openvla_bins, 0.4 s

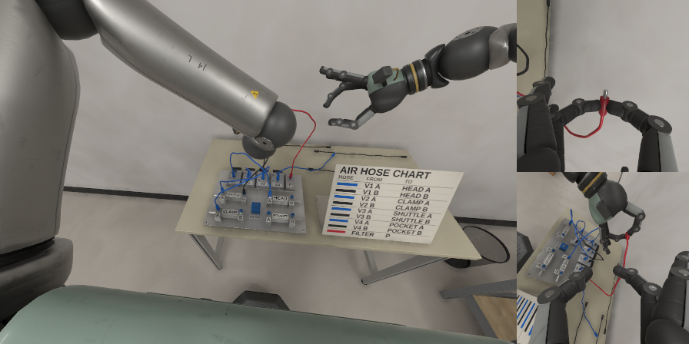R 193 -156 449, -74 20 64, -23 -97 4, 30, tips 0 -25 145, 23 102 130, 0 23 147, -23 102 129. L 39 -197 547, 15 -57 81, -22 -82 -53, 5, tips 0 14 129, 23 -76 146, 0 -10 131, -23 -77 145. Base. Head 6 49. Camera 1554, 0 -65 -76

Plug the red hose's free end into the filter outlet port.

127 128 128 128 128 128 60 128 128 128 128 128 128 128 128 128 128 128 128 128 128 128 128 128 128 0 128 128 128 128 128 128 128 128 128 128 128 128 83 156 128 128 128
